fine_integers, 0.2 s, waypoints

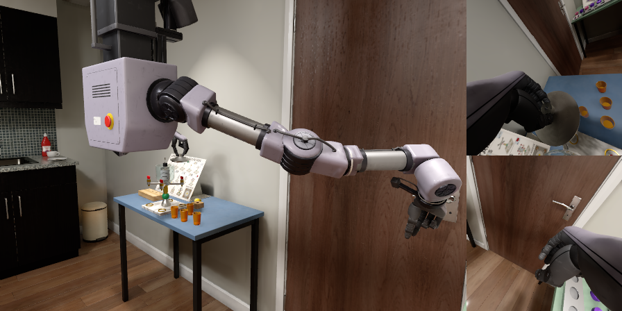R 467 -706 236, 3 27 -96, 100 2 4, 19, tips 14 30 125, 22 64 125, 5 63 125, -11 40 66, -27 38 60. L 547 471 341, 2 -1 -100, -69 73 -2, 16, tips 14 -30 124, 22 -63 126, 5 -60 125, -12 -42 56, -28 -40 51. Base. Camera -465 -887 557, 72 68 -13, 68 -73 1
46717,-70649,23641,-20688,-21200,-3227,1878,1443,2978,12456,2196,6386,12522,500,6325,12538,-1131,4017,6602,-2708,3779,5965,54664,47147,34116,-11551,29061,-235,1596,1446,-3020,12404,2185,-6279,12555,500,-5954,12471,-1171,-4221,5592,-2763,-3959,5087,0,0,0

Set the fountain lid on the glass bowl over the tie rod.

46787,-70587,23604,-20693,-21205,-3215,1893,1452,2983,12457,2242,6409,12507,500,6318,12540,-1140,4012,6551,-2713,3777,5974,53845,51087,37583,-11636,29197,1,119,1688,-5264,11574,2087,-5094,12148,500,-5020,12047,-1154,-4177,5607,-2730,-3930,5163,3,-28,1
